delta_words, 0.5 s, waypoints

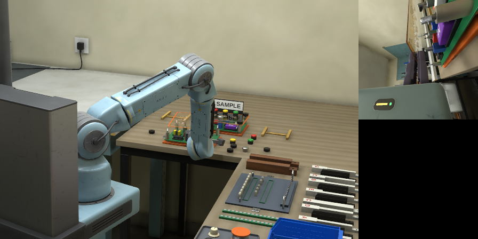R 84 700 2140, -8 0 100, 0 100 0, 4. Base. Camera 775, 1 30 96, 100 -4 0

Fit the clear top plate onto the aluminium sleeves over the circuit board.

R left 45 up 5 away 10 cw 30 close 4 B501500500
